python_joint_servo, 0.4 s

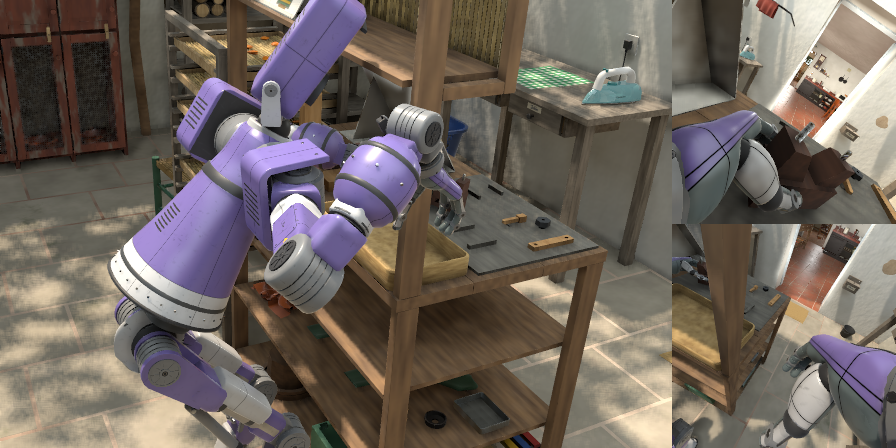R joints 126 116 -47 128 -58 98 -157, 239 -367 258, -18 18 -97, 98 5 -17, 80, tips 15 -1 124, 21 95 125, 4 94 125, -12 95 122. L joints 89 59 -76 109 3 -31 149, 627 146 56, 47 -78 -41, -86 -51 0, 49, tips 14 -14 124, 24 -79 125, 6 -79 125, -10 -42 57. Torso joints 364. Base. Camera -476 -1399 864, 42 79 -44, 89 -45 5
right.servo_j([2.198, 2.028, -0.819, 2.233, -1.014, 1.715, -2.734])
right.gripper.move(0.080)
right.move_thumb(0.015, -0.001, 0.124)
right.move_index(0.021, 0.095, 0.125)
right.move_middle(0.004, 0.094, 0.125)
right.move_ring(-0.012, 0.095, 0.122)
left.servo_j([1.551, 1.036, -1.335, 1.903, 0.058, -0.536, 2.597])
left.gripper.move(0.049)
left.move_thumb(0.014, -0.014, 0.124)
left.move_index(0.024, -0.079, 0.125)
left.move_middle(0.006, -0.079, 0.125)
left.move_ring(-0.010, -0.042, 0.057)
torso.move(0.364)
base.move(0.000, 0.000, 0.000)

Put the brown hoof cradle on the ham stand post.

right.move_thumb(0.015, -0.001, 0.125)
right.move_index(0.021, 0.095, 0.126)
left.servo_j([1.646, 1.065, -1.345, 1.954, 0.201, -0.572, 2.516])
left.gripper.move(0.033)
left.move_thumb(0.019, -0.058, 0.110)
left.move_index(0.022, -0.058, 0.121)
left.move_middle(0.006, -0.058, 0.119)
